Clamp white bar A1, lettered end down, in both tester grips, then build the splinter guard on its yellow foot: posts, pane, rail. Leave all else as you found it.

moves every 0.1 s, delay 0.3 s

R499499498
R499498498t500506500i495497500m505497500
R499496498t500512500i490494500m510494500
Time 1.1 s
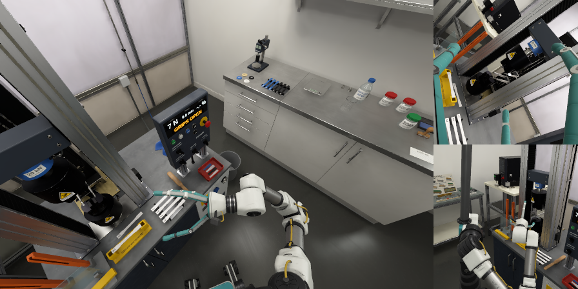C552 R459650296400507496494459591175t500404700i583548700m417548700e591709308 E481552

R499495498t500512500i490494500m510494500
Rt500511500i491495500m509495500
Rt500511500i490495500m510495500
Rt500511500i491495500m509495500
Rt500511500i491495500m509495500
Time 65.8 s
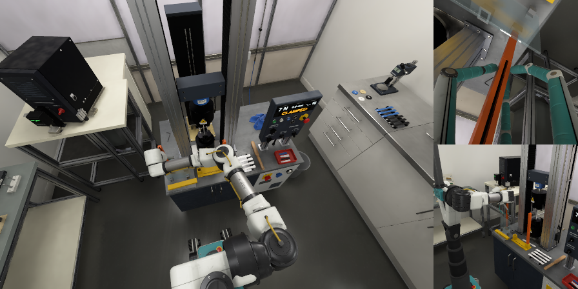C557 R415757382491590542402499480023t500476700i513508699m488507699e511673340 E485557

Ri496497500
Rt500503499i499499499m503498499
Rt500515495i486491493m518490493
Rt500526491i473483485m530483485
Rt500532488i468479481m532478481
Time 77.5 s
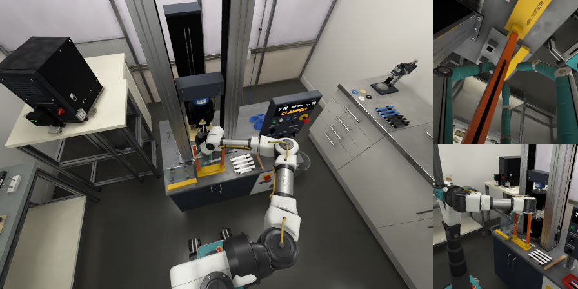C557 R469758379458590489526501403046t500471699i526515699m474515699e576665344 E485557

R499491500
R499480500
R500467501
R500453501e506477499
R501441501e506472499
R501432500e507468498
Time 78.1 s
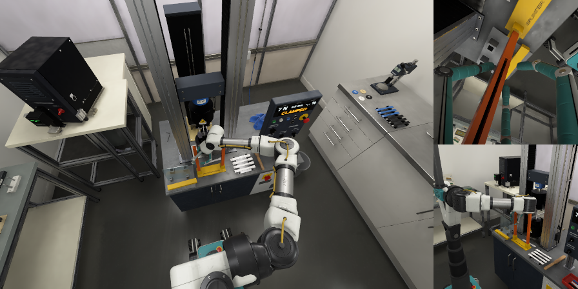C557 R468754380458590490526501403048t500470699i526515699m474515699e577663344 E485557

R502428499e507469497
R501428498e503469498
R499429498500500498500e499468498
R489438495500500495500t500505500i496498500m504497500e485468502
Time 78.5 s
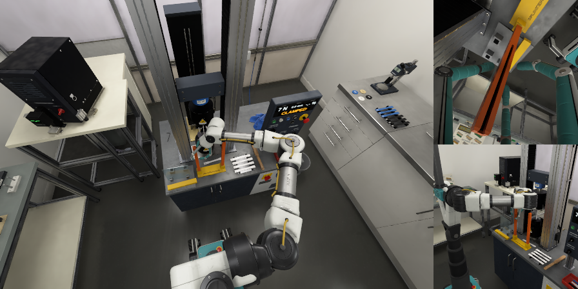C557 R469735381457590490526502403048t500470699i526515699m474515699e579653343 E485557

R474451491500501491500t500510500e466469507
R456468486500502486500t500504500m504498500e441470512
R440482482501503481500t500504500i497498500m504498500e419471512
R434497480501503479500i497498500m504498500e407479509
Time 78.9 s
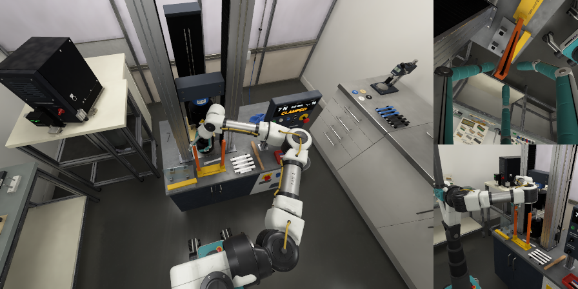C557 R468714380460591490526501403042t500473699i524514699m476514699e575642344 E485557

R437512480502503481500i497498500e410488504
R448528483502502485500t500502500i497498500m504498499
R462545487t500507498i491495498m509495497
R473558491t500501500i499500500m501499500e464529503
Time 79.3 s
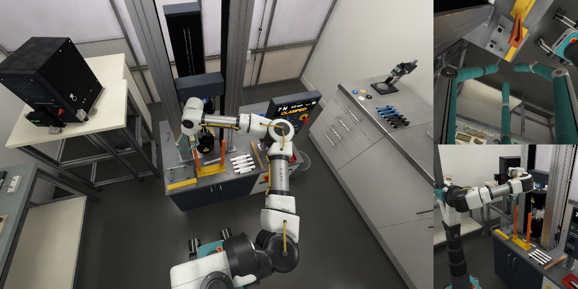C557 R451709375479597491523496403031t500479699i520511699m481511699e547634346 E485557

R480566494500500499500t500497501i502501501m497502501e477534502
R483567494m495503502e478537502
R483566494e479538501
R484558494e481534499
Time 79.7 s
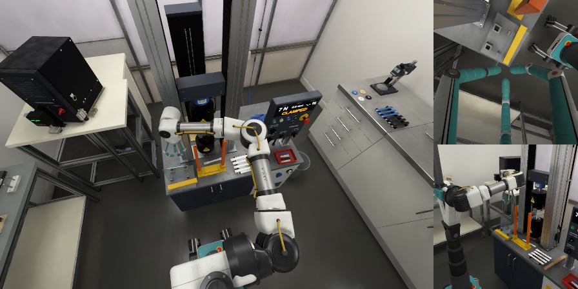C557 R440724371489599493521495402022t500482699i515509698m485508698e534641347 E485557

R487544495
R492528496
R496514497
R498505498
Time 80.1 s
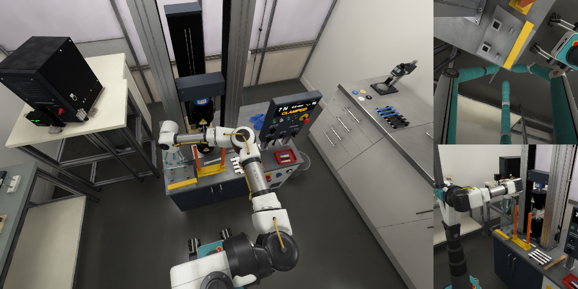C557 R435745369489599492521495402029t500479700i518510699m482511700e527652346 E485557

hold
hold
hold
R499503499
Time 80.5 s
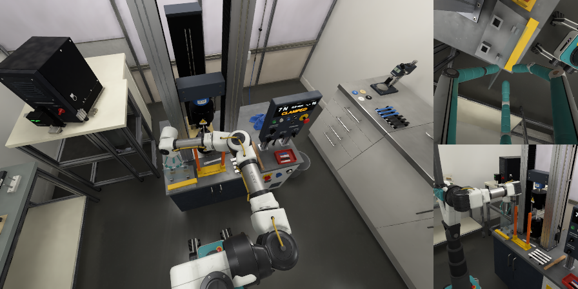C557 R433751369489599493521495402029t500479700i518510699m482511700e526655346 E485557

R499508499
R499518500501500500500
R500526500
R500532500
R500533499e494519498
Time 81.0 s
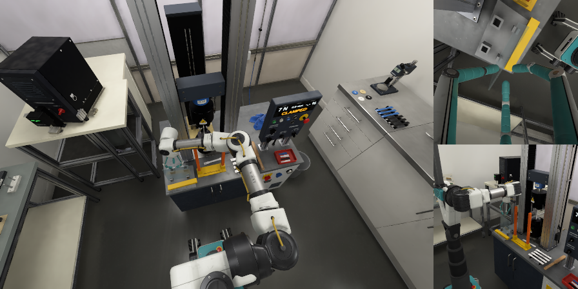C557 R433753369489599493521495402029t500479700i518510699m482511700e525656346 E485557

R500528499e494516498
R499520499e495511498
R500512499
hold
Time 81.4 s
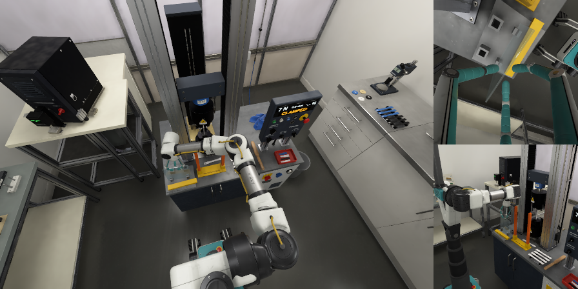C557 R433764369489599493521496402029t500479700i518510699m482511700e524662346 E485557

hold
Rt500503500i498499500m502499500
Rt500505500i496498500m504497500
Rt500505500i496498500m504497500
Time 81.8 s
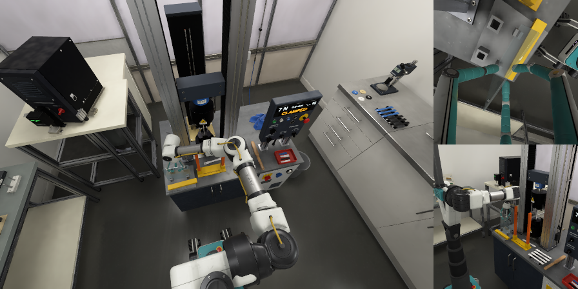C557 R433767370489599493521496402029t500479700i518510699m482511700e523664345 E485557

Rt500505500i496498500m504497500
Rt500505500i496498500m505498500
Rt500505500i496498500m505498500
Rt500505500i496498500m505498500
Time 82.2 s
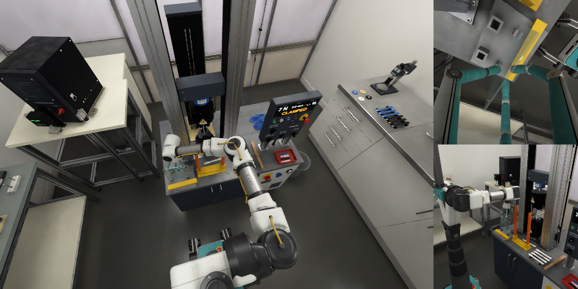C557 R433767370489599494521496402018t500485700i513508699m486507700e523664345 E485557

Rt500505500i496497500m504497500
Rt500505500i496497500m505497500
Rt500500499i500499500m505496500
Rt500499499m506496499
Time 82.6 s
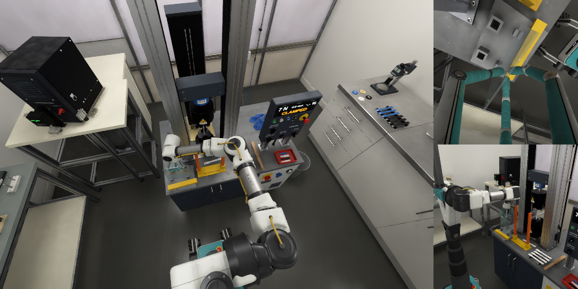C557 R433767370489599494521496402007t500491700i509506700m491506700e523664345 E485557

R499499498t500509497i491494496m508494496
Rt500521492i477487489m521487488
Rt500531487i466480481m532480480
R499498499t500531485i466478479m534477477
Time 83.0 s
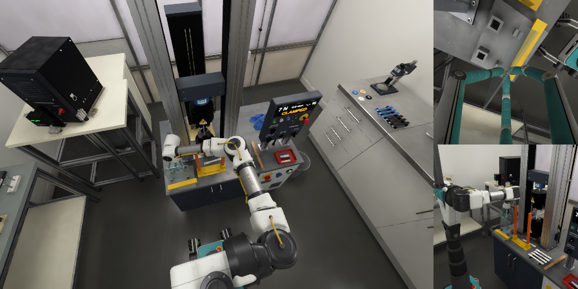C557 R433767370489599493521496402003t500490699i507504699m496504700e523664345 E485557

R499494499t500530486m534477478
R499488499i467478480
R500477499m532478479
R500468498
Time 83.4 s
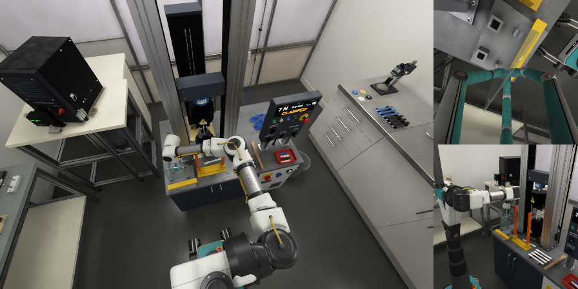C557 R433767369489599493521496402000t500494699i505504698m497504699e523664345 E485557

R500462498
R500462499e505478501
R499468499
R499476498
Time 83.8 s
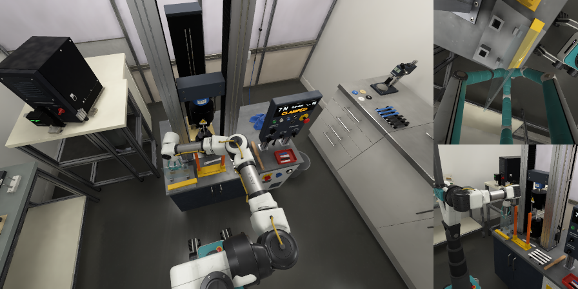C557 R433759369489599494521496402000t500494699i505504698m497504699e525659346 E485557

R499486498
hold
hold
Rm532477479
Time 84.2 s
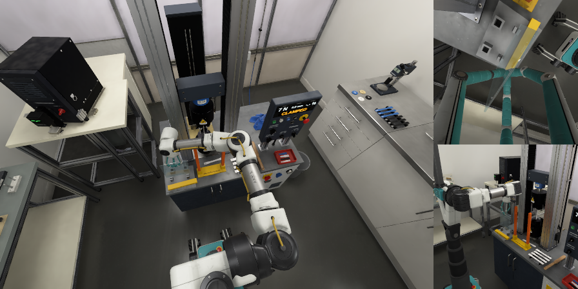C557 R433751369489599494521496402000t500494699i505504698m497504699e526654346 E485557

hold
hold
R500490499
R501480499
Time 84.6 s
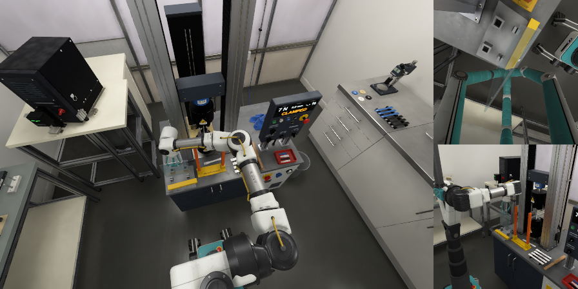C557 R433750369489599494521496402000t500494699i505504698m497504699e526654346 E485557

R502462500
R503447500e507472499
R504435500m531476479e509466498
R505429500501499500500e507462497
R504426500
